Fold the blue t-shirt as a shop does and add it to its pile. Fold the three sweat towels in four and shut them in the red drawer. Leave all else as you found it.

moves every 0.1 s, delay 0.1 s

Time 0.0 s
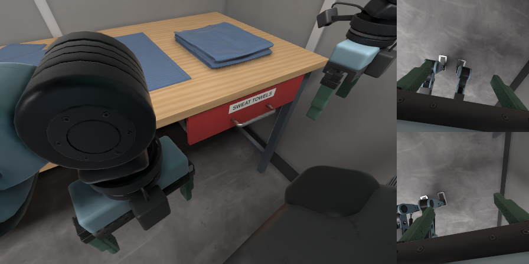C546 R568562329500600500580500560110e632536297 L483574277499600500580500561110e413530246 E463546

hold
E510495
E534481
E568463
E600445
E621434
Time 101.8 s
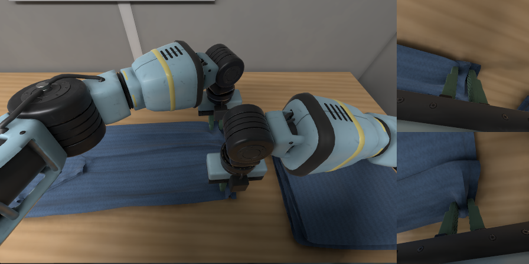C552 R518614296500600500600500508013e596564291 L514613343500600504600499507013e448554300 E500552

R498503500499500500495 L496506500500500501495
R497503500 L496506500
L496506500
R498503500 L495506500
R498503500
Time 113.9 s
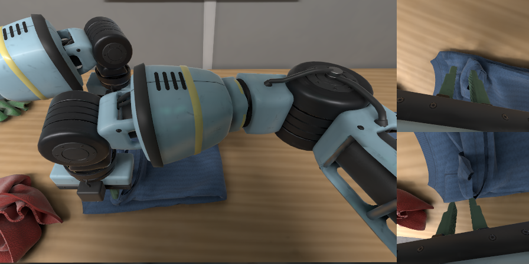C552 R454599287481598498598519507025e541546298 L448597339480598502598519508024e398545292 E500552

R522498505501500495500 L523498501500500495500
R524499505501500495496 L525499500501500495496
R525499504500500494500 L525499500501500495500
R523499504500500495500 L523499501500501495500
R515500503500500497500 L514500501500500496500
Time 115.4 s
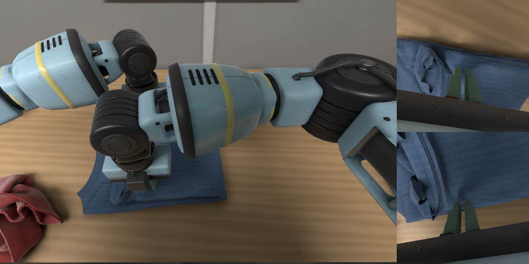C552 R474606293500600500600500507008e551546300 L469605338499600503600501508008e405552294 E500552

R499512501 L499512499
R496511500 L496511500
R490506499500500502500 L490507500500500502500e496498499
R485503498500500504500 L485503499500500503500
R483501497500500505500 L482500499500500504500
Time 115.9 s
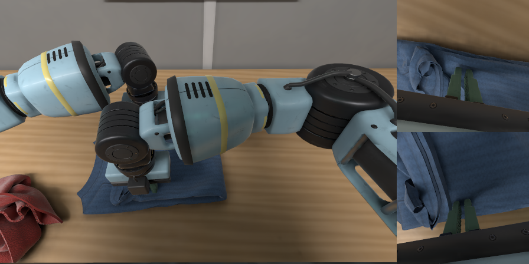C552 R470611293497600500600503507008e549549299 L465609338497600503600503508008e403553293 E500552

R482500497499500505500 L481500500500500505500
R481499497499500505500 L481500500499500505500
R481499497500500504500 L481500499499500505500
R481500497500500504500 L481500499500499505500
R481500497500500505500 L481500499500499505500
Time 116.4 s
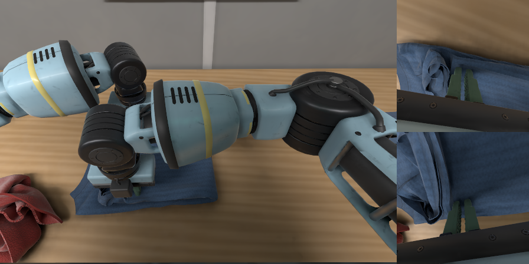C552 R460611291489599499599511507008e543552298 L455609338488599503599512508008e399552292 E500552

R481500497499500506500e493502498 L481500499499500506500
R480500497499500507500 L480500500499500507500
R480500497499500508500 L479500500500500507500
R479499497500500508500 L479500499500500507500
R479499497500500508500 L479500499499500508500e497494499
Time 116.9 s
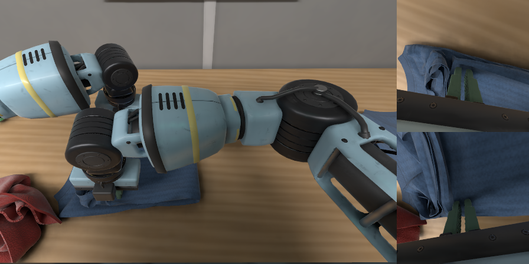C552 R448610290475597498597525507008e539554296 L443609337475597502597525508008e396551290 E500552

R480500496499500508500 L479499499499500508500e497493499
R481499497499500508500 L480498500499499508500
R483496498499500507506 L483496499500499507506
R490488498 L490489500500500504500
R498481499500500501511 L498481500500500501507
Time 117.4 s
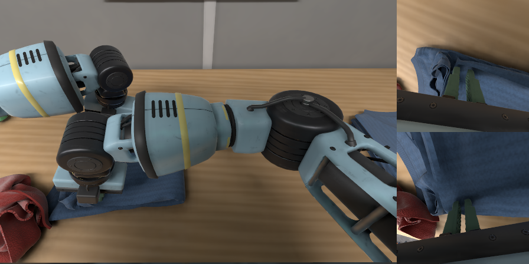C552 R440607288465594497593535507020e537556295 L435606337464593501593535509020e394548289 E500552

R504477500501500499500 L504477500500500499500
R508478501501500498505e505482504 L509477501500500498505
R517483501500500495500 L517483502500500495500
R526490502500500492505 L526490503500501493505
R531493503501500491500 L531494504501501491500e512497507
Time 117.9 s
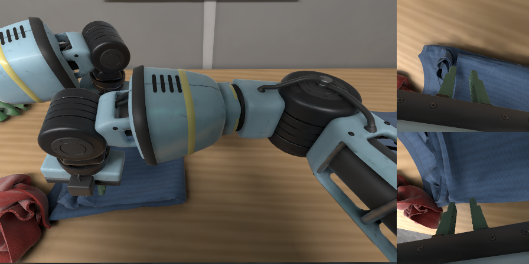C552 R447598289471596498596529507030e540549297 L442597338471596501595529508030e397544291 E500552

R533494502501500491505 L533494504501500491505
R533494501501500491500 L533493504501500491500
R533494502501500490505 L533495504501500490505
R533495502500500490500 L533495504501500490500
R530495502500500491500 L530495503500500491500
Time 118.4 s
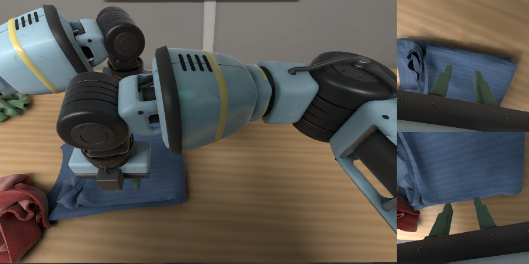C552 R465595290488599499599512507040e549543299 L460594340488599503599512508040e403545294 E500552

R519497501 L519496502
R507499501500500498500e502494500 L506499501
R500500500
hold
hold
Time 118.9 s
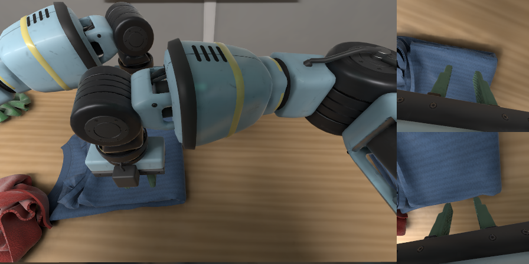C552 R470595290493600499599507507040e551542300 L465593340492600502599507508040e406545296 E500552

hold
R503501501 L493499499501500499500
R506502503500500499500 L484498498501500499497
R510503505 L475497496501500499500
R513503506501500498500 L470496495501501498500
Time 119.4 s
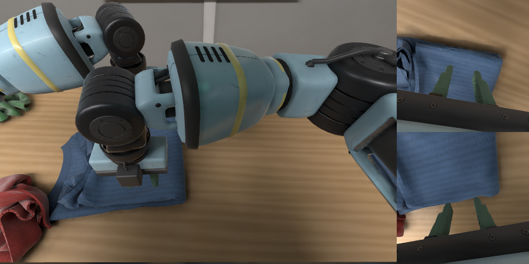C552 R473595291494600499600506507040e553542300 L459593340494600504599506508037e400545293 E500552

R514503506 L467496495502500498500
R513503506500500498500 L466496495502500498496e472496483
R514504507500500498500 L466496495
R514504507500500498500 L466496495501500499500
R514503506500500498500 L467496495501500498500
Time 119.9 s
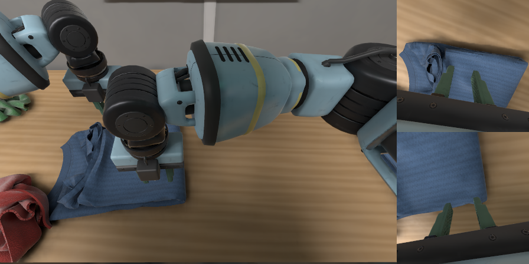C552 R481597295498600500600502507040e559542300 L439590337497600507600502508033e384544283 E500552

R513503505500500498500 L468497495501500498497
R511503505 L474497496501500499500
R508502504500500499500 L481498497501500499500
R504501502 L490499498
hold
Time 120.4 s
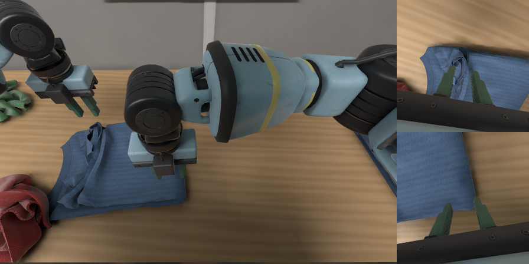C552 R485598297500600500600500507040e563543301 L428589335500600509600500508030e376545275 E500552

hold
hold
hold
R497501515501500504492 L505504502499499498495
R494503529502499508484 L509507503498498495489
R493503535502499510500e512506500 L512509503498498494500
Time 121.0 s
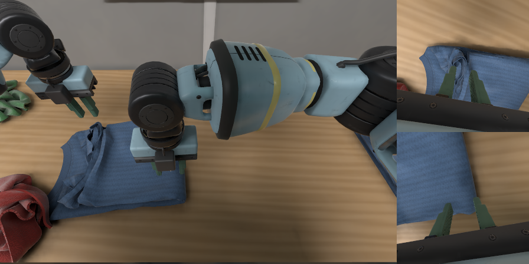C552 R484599303494600501600506508025e565544301 L430590336503600507600496509019e377546276 E500552

R493503534502500511492e512506500 L511508503498498494495e503502502
R493502534502500511500e511508499 L511508502498498494500
R493502534502500511493e509509499 L511507503498498494495
R493504533502500511500 L512510503498498494500
R492504533502499510500 L512511503498498494500
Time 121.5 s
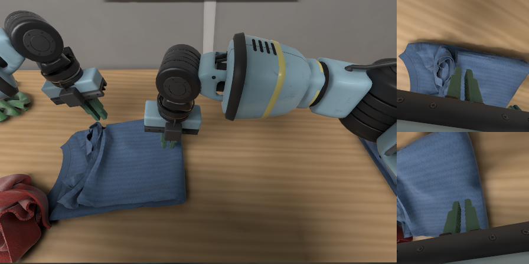C552 R481600321474596504596525509010e570548300 L436595337514599503598486513008e378548277 E500552

R492508531502499508500 L514514502499499494500
R492513529501500506500 L515517501500500494500
R493515526500500506500 L515518501501500494500
R494514522500500505500 L513518501501500494500
R496513514500500503500 L509515501
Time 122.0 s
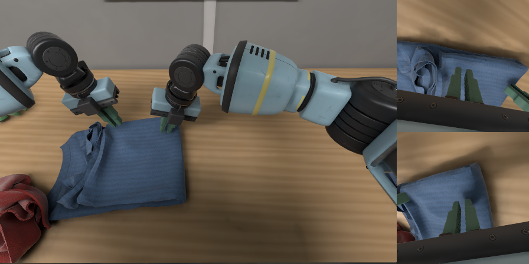C552 R477606336463593505592537510010e567556299 L444604338525597503596475514008e380554278 E500552

R497510507 L505511500
R499508502 L502509500
R500508501 L500509500
R500508500 L499508500
R500508500 L499507500
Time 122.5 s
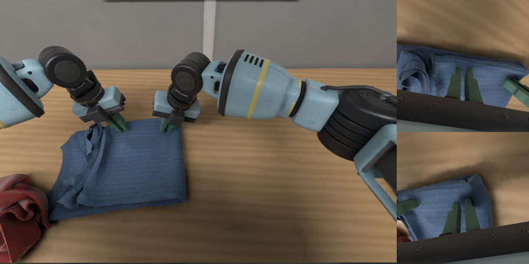C552 R476611338462592505592538511010e565559299 L445609338525597503596474514008e380556278 E500552

L500505500
R500503500
hold
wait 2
R501504500
Re500498500
